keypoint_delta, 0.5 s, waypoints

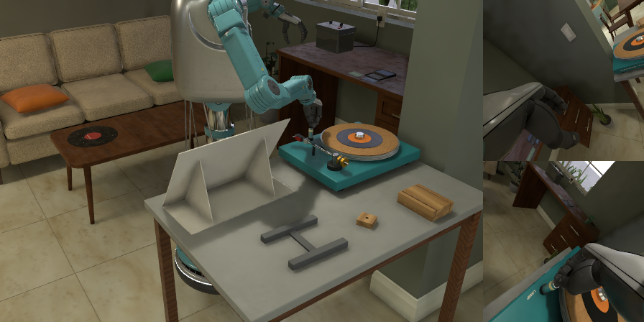R 265 779 1749, 1 100 1, 67 -1 75, 0, tips 15 48 122, 21 52 125, 4 46 122. L 243 584 2271, 17 98 -3, -96 17 20, 48, tips 15 -15 124, 21 -79 125, 4 -78 125. Base. Camera 904, -1 47 88, 100 1 0

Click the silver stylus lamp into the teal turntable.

R498497499482499480515499517t499479502i501515501m499520503 L500500500504499499495501501t500500500i500499500m500499500 B500500500
